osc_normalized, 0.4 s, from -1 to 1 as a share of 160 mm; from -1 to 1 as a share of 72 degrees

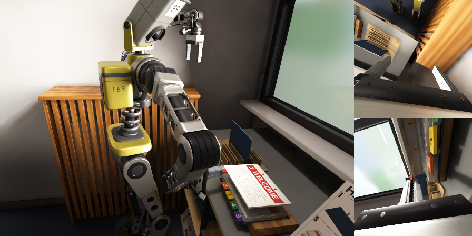R 255 -339 106, 100 -3 0, 0 0 -100, 5. L 374 150 468, 0 0 -100, 0 100 0, 110. Base. Camera -180 -840 590, 39 83 -39, 91 -41 4

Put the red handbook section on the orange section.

[-0.004, 0.001, -0.026, 0.000, -0.003, -0.001, 0.99, 0.000, 0.000, 0.000, 0.000, 0.000, 0.000, -1.00, 0.000, 0.000, 0.000]
